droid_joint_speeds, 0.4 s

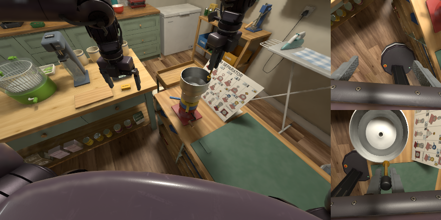R joints 137 9 -137 69 -76 56 103, 571 -140 425, 0 0 -100, 57 -82 0, 17. L joints 144 39 -131 107 -77 37 147, 461 222 374, 0 0 -100, 0 -100 0, 110. Torso joints 781. Base. Camera 128 9 692, 58 7 -81, 12 -99 0

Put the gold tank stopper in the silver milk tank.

[-0.40, -0.69, -0.40, -1.05, -0.22, 0.51, -0.44, 0.92, 0.00, 0.00, 0.01, 0.01, 0.00, 0.00, 0.01, 0.00, 0.001, 0.000, 0.000, 0.000]
